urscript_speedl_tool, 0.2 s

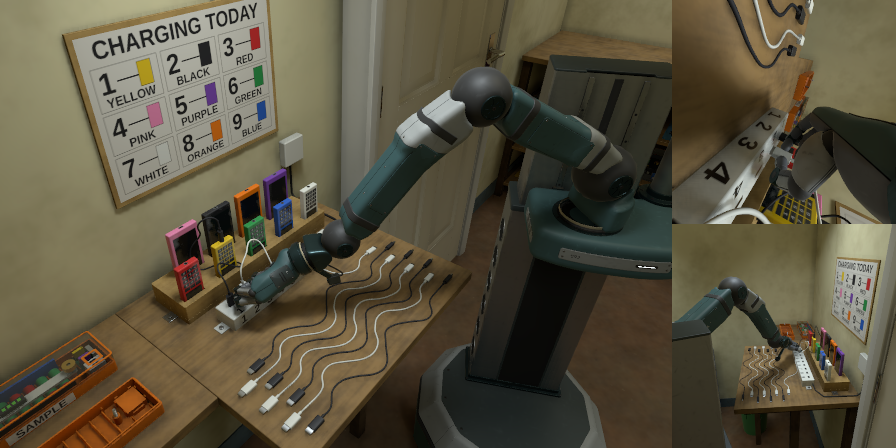R -192 700 741, -75 50 44, -49 3 -87, 4, tips 17 33 107, 18 58 109, 7 45 63. Base. Camera 749, 0 59 81, 100 0 0

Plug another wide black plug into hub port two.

speedl(in_tool([0.003, -0.008, 0.006, 0.00, 0.00, 0.00]), a=5)
rq_move(255)
set_thumb([0.000, 0.000, 0.000])
set_index([0.000, 0.000, 0.000])
set_middle([0.000, 0.000, 0.000])
set_base([0.000, 0.000, 0.00])
